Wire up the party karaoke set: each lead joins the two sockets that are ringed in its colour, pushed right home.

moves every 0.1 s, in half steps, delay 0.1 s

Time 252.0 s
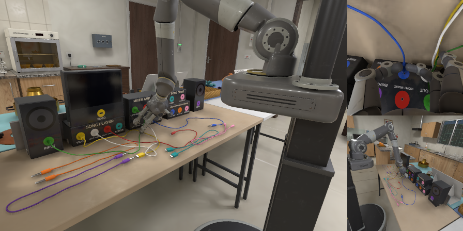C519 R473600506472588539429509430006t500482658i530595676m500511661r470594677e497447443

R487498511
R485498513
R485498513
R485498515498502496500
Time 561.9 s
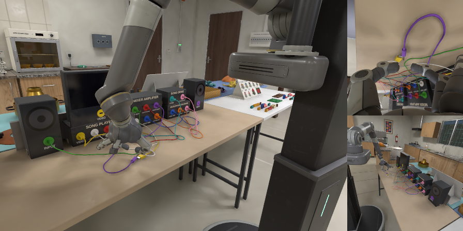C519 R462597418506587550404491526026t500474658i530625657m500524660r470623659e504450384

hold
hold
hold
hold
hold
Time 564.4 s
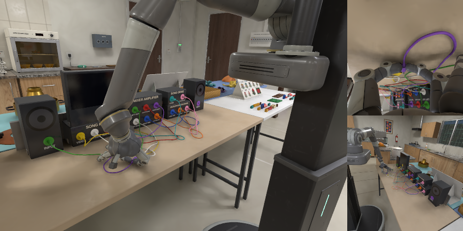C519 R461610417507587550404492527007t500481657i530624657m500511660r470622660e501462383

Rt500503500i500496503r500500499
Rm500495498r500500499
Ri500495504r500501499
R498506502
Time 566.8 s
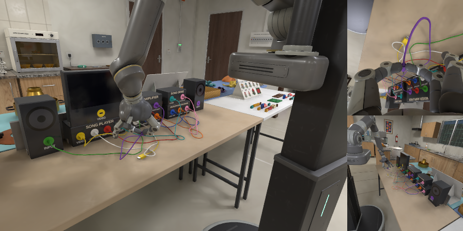C519 R472581428507591542402499519006t500481658i530599674m500510661r470599674e508431393

R567458576483484487500t500513492i500503498m500481488r500504498
R567466578483484487500i500504498m500480487r500504498
R567470580485484487500t500514492i500504498r500504498
R567476580487484487500t500514491m500479486
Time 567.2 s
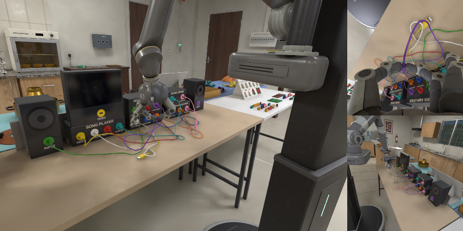C519 R486572444511595531401510506006t500481658i530603672m500510661r470602672e515416414

R567480582487484489500m500478486
R567484582489484489500
R567488584491484490500t500515490m500477484
R565490584494484492500
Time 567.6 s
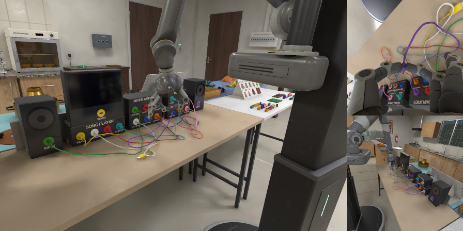C519 R500568460515596525402517493006t500481658i530604672m500510661r470604671e523410432

R565492584494484492500t500516489m500476483r500499500
R563496585496484492500t500517489i500499500m500475483
R565500586498484494500
R563502587500486496500t500517488i500498501m500474481r500499501
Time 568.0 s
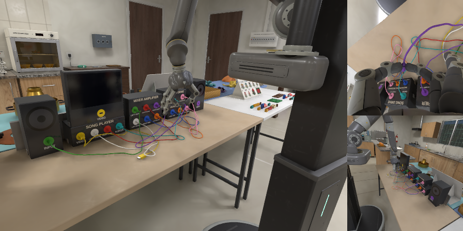C519 R516566482518596522405523478006t500482658i530603672m500510661r470603672e531407446

R561502587500486498500
R561506587500484500500t500518488i500498501m500472480r500498501
R561510589502484502500
R559512587504486504500t500519487i500498501m500471479r500498501
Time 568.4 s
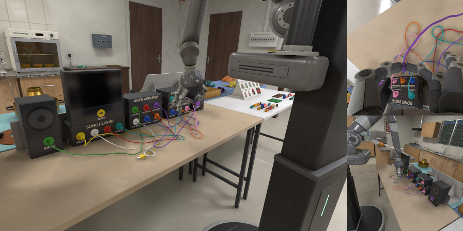C519 R530568501516596523409523466006t500482658i530602673m500511661r470602673e538408457

R557512589504486506500
R557514589506486506500t500520486i500498501m500470477r500498501
R557518589506486508500
R553520589507486510500
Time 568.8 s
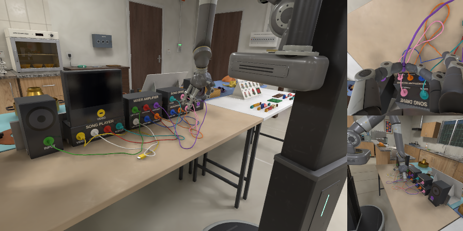C519 R541571519510596527412521458006t500482658i530600673m500511662r470600673e541412467

R553522591507486512500t500521485i500498501m500469476r500498501
R551524591507486516500m500468475r500498501
R549526591507486516500
R545530594507486518500t500522484i500498501m500467474r500497501
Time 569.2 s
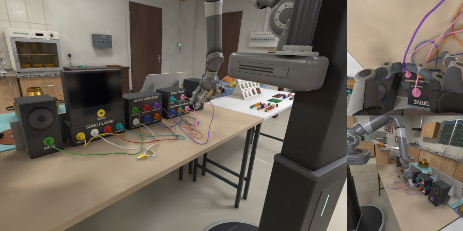C519 R554577541496595532416514448005t500482658i530598674m500511662r470598674e541421477

R543534594507486520500
R541538592507484520500t500522483i500497501m500466473r500498501
R537542592505484520500t500524484m500464470r500499501
R529548592505484522500
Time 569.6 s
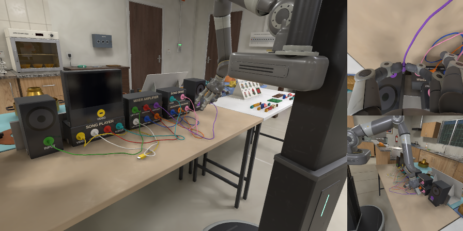C519 R562584559482592534420506440005t500482658i530596675m500511662r470596675e552434493

R521550591505486522500
R508542574503490518500
R495532554503492512500
R486520537
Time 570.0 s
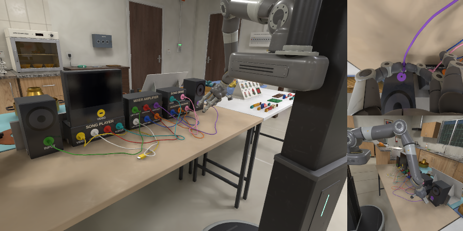C519 R567595579464588533427496431005t500482659i530595676m500511662r470595676e567451505

R483510525502500502500
R483502517t500522485i500499501m500465472r500499500
R487500513t500519487i500496502m500469477r500495502
R490500509t500516490i500493503m500474482r500492503
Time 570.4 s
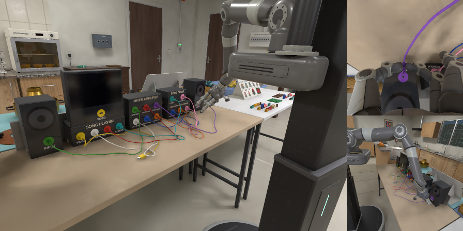C519 R564597584463587533428495431005t500482659i530594676m500511662r470594676e569457507

R494500504t500513492m500479486r500494502
Rt500512493i500499501m500480487r500499500
Ri500503499r500504499
hold
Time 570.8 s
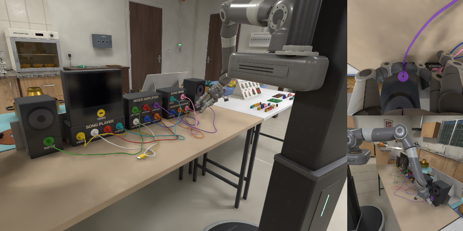C519 R563597585463587533428496431005t500482659i530590678m500510662r470589678e568458507

Ri500503498r500504499
hold
hold
R498498504
R494498508498498500500
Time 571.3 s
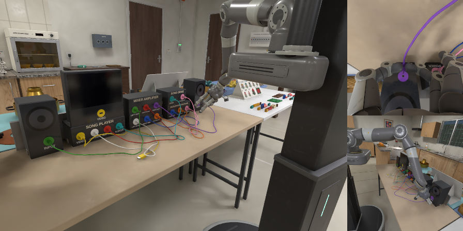C519 R563597585463587533428496431005t500482659i530593676m500510662r470594677e568457507

R489496513
R487494515
R489496513
R490498509
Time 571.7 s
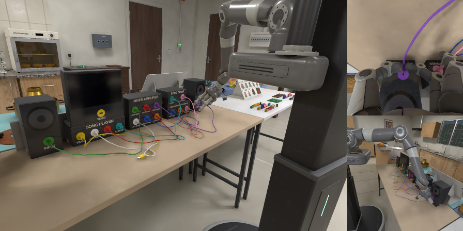C519 R561596588462587532429495430005t500482659i530593676m500510662r470594677e567459507

R494500506
R496500506
R494500506
R492500506
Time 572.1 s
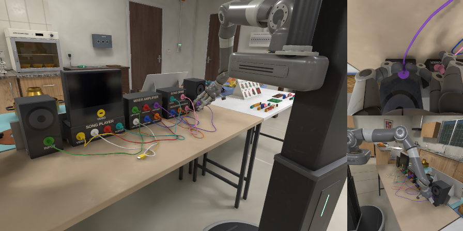C519 R559596590462587532429495430005t500482659i530593676m500510662r470594677e567460507

R492500504
R494500504
R494500506
R492500508
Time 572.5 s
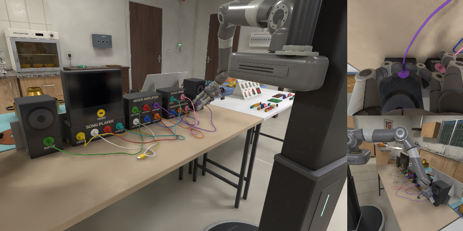C519 R558596591462587532429495430005t500482659i530593676m500510662r470594677e566460507

R492500508500496500500
R491498511500494500500t500515490i500501500m500477484r500501499
Rt500517489m500474481
Rt500519487i500501500m500471478
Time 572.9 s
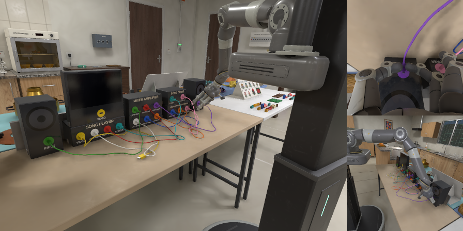C519 R558596592462587531430495428005t500482659i530594676m500510662r470594677e566462507

R490498509500500502500t500521485m500468475
Rt500523484m500465472
Rt500524483m500464470
hold
R492500504
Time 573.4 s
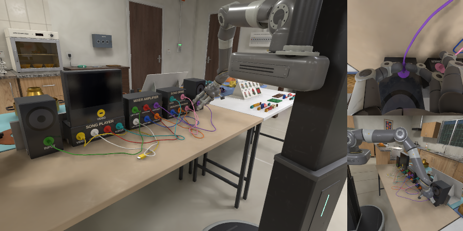C519 R558596592462587531430494428005t500482659i530595676m500511662r470594676e567462508

R492500502500502500500
R492498502
R490498505
hold
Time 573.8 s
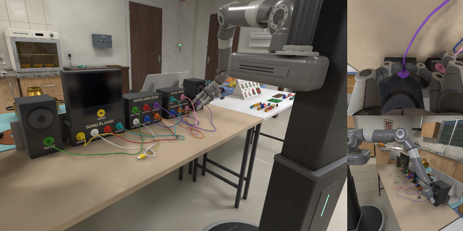C519 R557596592462587531430494429005t500482659i530595676m500510662r470594676e566462507

R490500507
hold
hold
hold
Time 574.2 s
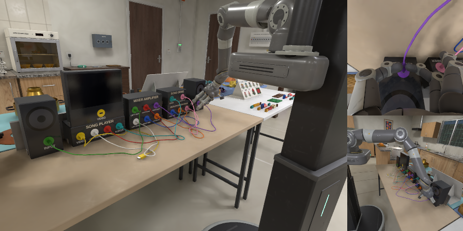C519 R557596592462587531429494429005t500482659i530595676m500510662r470594676e566462507

R498500502t500519488m500471479
R500500500t500507496m500489494
Rt500499500m500501500
R500500500t500498500m500502500
R504502496500496500500t500496500m500504500
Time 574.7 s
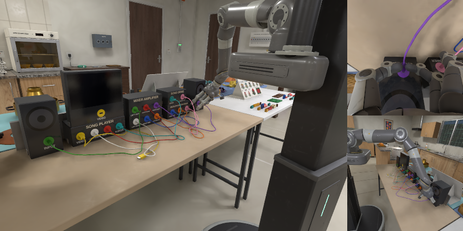C519 R557596592462587531430494429005t500482659i530595676m500510662r470594676e566462507

R506506494502490500500t500495500m500505500
R506510494504488500500t500495499i500514493m500508499r500514493
R504512496504490500500t500499499i500520489r500517491
Rt500501499i500520488m500503498r500517490
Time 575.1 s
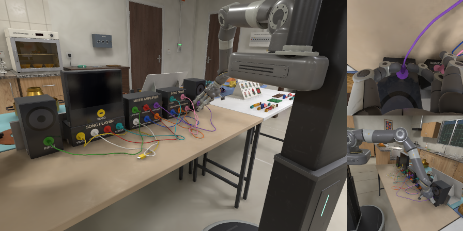C519 R558597591460587530434496425015t500477659i530598675m500516662r470598675e567463508

Ri500516489r500516489
Rt500502500i500511491r500513490
Rt500506500i500507494m500495500r500510492
hold
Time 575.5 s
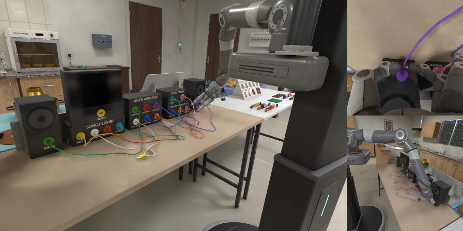C519 R558598591460586530436496424018t500478658i530619662m500519660r470618663e568463508

Ri500502498m500495500
Rt500504500m500495500
Rt500504500m500495500
Rt500499500m500495500
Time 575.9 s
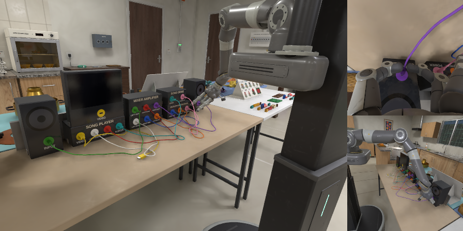C519 R558598591460586530436496424006t500483658i530624657m500513660r470625657e568463508

Rt500500499m500499499
Rt500509495i500497503m500487492r500497502
Rt500517489i500493506m500476482r500494505
Rt500522485i500493506m500469475r500493506
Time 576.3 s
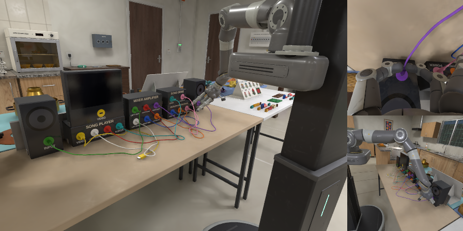C519 R558598591460586530436496424003t500484658i530624657m500510660r470625657e568463508

R498500498i500492506m500469476r500492506
R496502498t500521486i500492506r500492506
R494500502i500492506m500470477r500492506
R494498506i500492505r500492505
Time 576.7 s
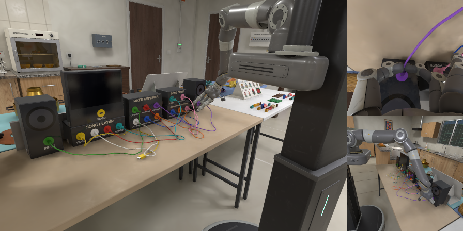C519 R558598591460587530435496424000t500486657i530616664m500508658r470616664e568464508

R494500508i500492505r500492505
R494502508i500492505r500492505
R492500508i500492505r500492505
R488500507
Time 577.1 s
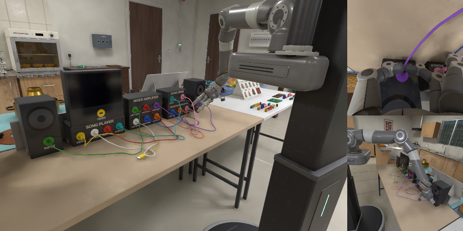C519 R558599592460587530435496424000t500487657i530605671m500508658r470605671e568465508

R484498505
R484496507
R485496511
R485496515
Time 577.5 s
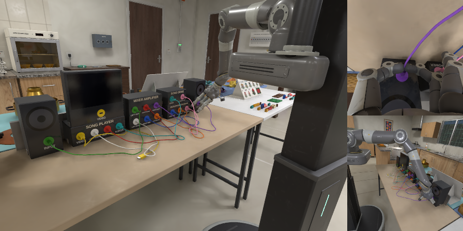C519 R557599592460587530435496424000t500487656i530599675m500508658r470599675e568465508

R485498515
R481498515
R479498515
R477496513
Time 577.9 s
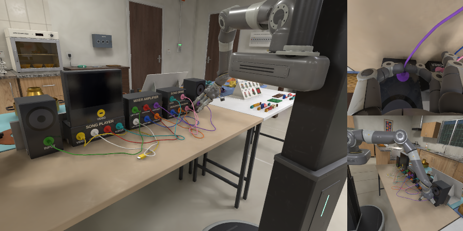C519 R557599593460586530435496424000t500487656i530599675m500508658r470599675e568466508

R482496507
hold
hold
R480496507
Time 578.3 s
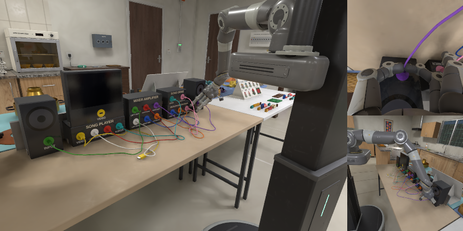C519 R555599594460586530435496424000t500487656i530599675m500508658r470599675e567466508

R475494509
R471492512
R469492514
hold
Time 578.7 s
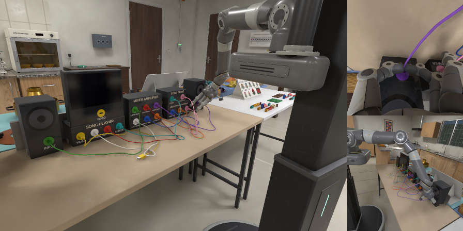C519 R555599594460587530435496424000t500487656i530599675m500508658r470599675e567466508

hold
R478494509
R486496505500498500500
R494498502
R500498498
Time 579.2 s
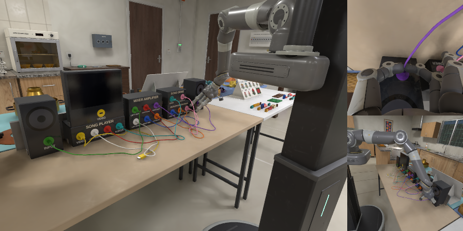C519 R555599594460586530435496424000t500487656i530599675m500508658r470599675e567466508

R502500498500500500500
R502500498
R502500498
R504500498
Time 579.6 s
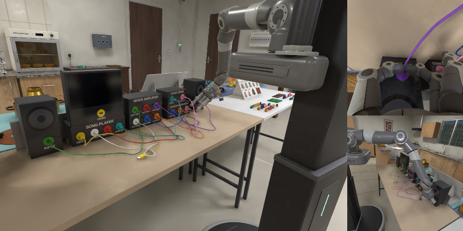C519 R555599594459586530435496424000t500487657i530599675m500508658r470599675e567466508

hold
hold
R498498498
R494498500500498500500
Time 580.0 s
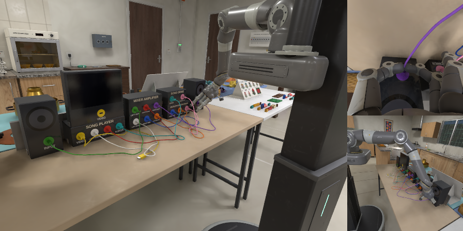C519 R555599594460586530435496424000t500487657i530599675m500508658r470599675e567466508

R492496504
R488496507
R486498507
R484498509
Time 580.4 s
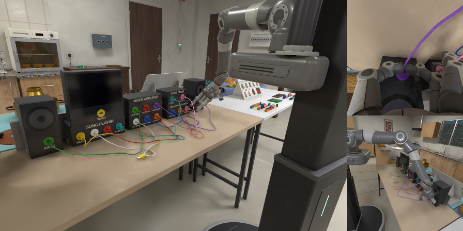C519 R555599594460587529435496424000t500487657i530599675m500508658r470599675e567466508

R480498509
R477496509
R473494510
R471492512
hold
R469492512
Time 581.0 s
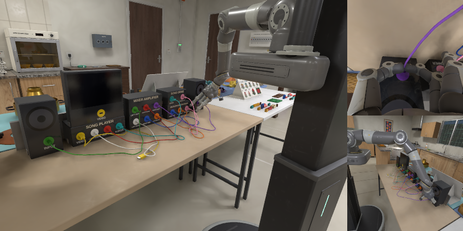C519 R555599594460587530435496424000t500487656i530599675m500508657r470599675e567467508

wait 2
R477494509
R486496505
R494498502500498500500
R500500500
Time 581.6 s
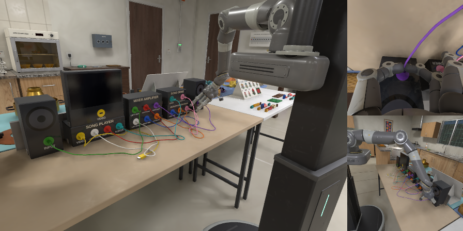C519 R555599594459586530435496424000t500487656i530599675m500508658r470599675e567466508

R500500498498500500500
R502500498
R502500498
hold
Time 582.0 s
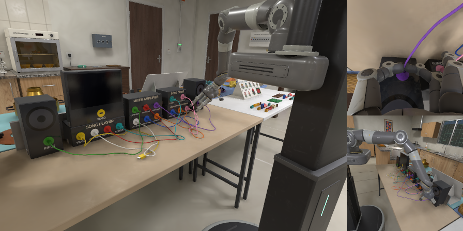C519 R555599594459586529435495424000t500487657i530599675m500508658r470599675e568466509

hold
R502500500t500518489i500502499m500473481r500502499
R502498500t500506495i500512493m500489492r500512493
R504488492t500492500i500515490m500509500r500515490
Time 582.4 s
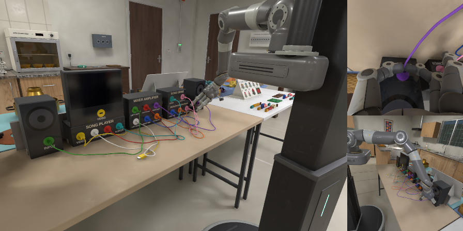C519 R556599594459587529435495424000t500487657i530600674m500508658r470600674e568466509

R505474482500498500500t500487502i500520485m500516502r500521485
R501454456496492502500t500487502i500516487m500518502r500516487
R492440434492484504500t500491501m500511502r500510492
R486442423488478505500t500497500i500505496m500503501
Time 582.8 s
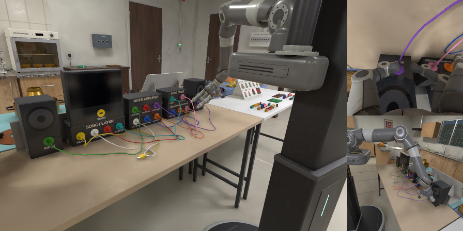C519 R556591587457587526438493422026t500475659i530622659m500524660r470622659e567459507

R479448417486476505500r500504496
R475454413484476505500m500499500r500502498
R471458410484476503500
R469462408484476501500r500503497
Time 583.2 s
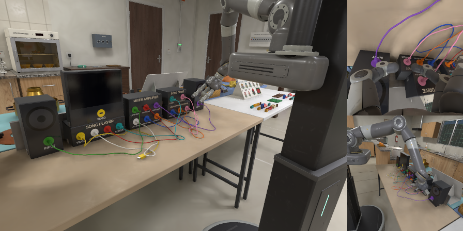C519 R551580568451587510453483413028t500473658i530625657m500525660r470623659e566445503

R465466408486474501500r500503497
R463470408486474501500
R461474408486476501500
R459476408488476501500
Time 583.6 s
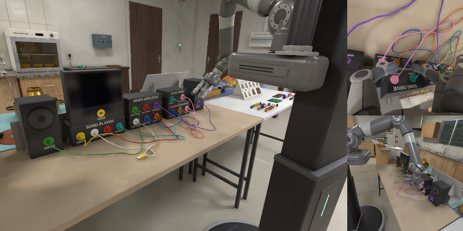C519 R544573547451587493469475408028t500473658i530625657m500525660r470623659e561435497

R457478406490476499500
R457482406490476497500
R455484406492476496500
R455488408494476496500
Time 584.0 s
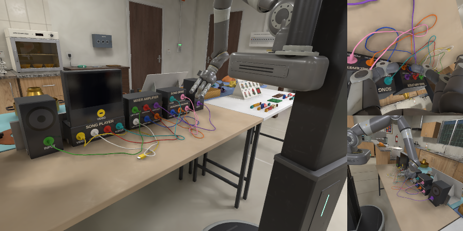C519 R534569526455586478485469406028t500473658i530625657m500525660r470623659e554427490

R453490409494476496500
R451492407496476496500
R451494407498476496500
R451496409500476496500
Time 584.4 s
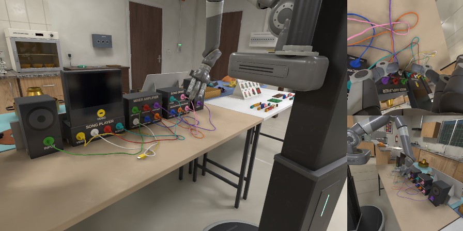C519 R524567505462587468502466406028t500473658i530625657m500525660r470623659e546421480

R451500411500478496500
R449502409502476498500
R447506409504476498500
R445508411506476498500
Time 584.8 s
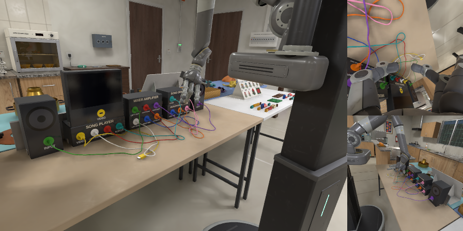C519 R513567485470588463518468407028t500473658i530625657m500525660r470623659e538417470

R445510411508476498500
R445514411510476497500e458496438
R445516413510476499500e458500438
R443520415510476501500
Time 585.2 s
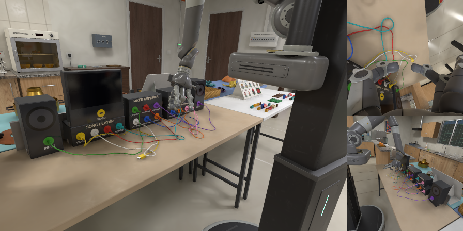C519 R500570465479591465535473410028t500473658i530625657m500525660r470623659e529415457

R443524417512476501500
R443528417512476503500
R441534419512476505500
R441540423514476505500
